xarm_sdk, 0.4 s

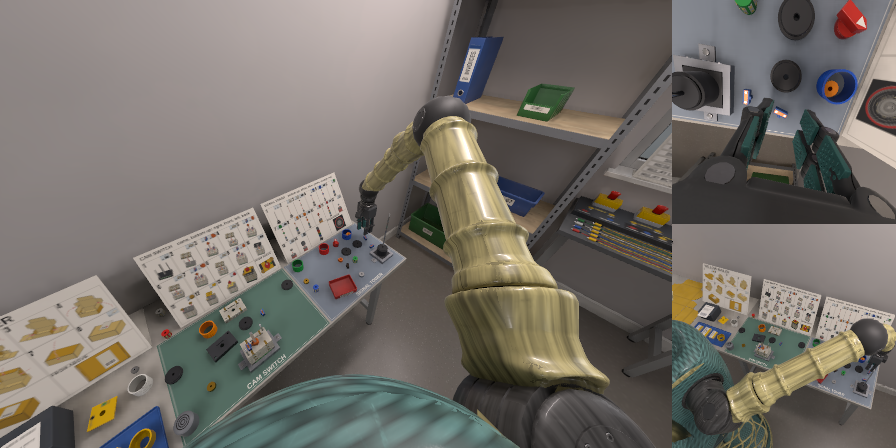R 846 -459 82, 0 0 -100, 97 24 0, 38. Base. Camera 129 -30 837, 70 -27 -66, -36 -93 0
arm.set_servo_cartesian([846.1, -459.4, 82.1, -180.0, 0.2, 103.9])
arm.set_gripper_position(288)
base.move(0.0, 0.0, 0.0)

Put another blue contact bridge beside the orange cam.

arm.set_servo_cartesian([845.5, -460.1, 66.5, -179.9, 0.1, 92.9])
base.move(0.1, 0.0, 0.0)
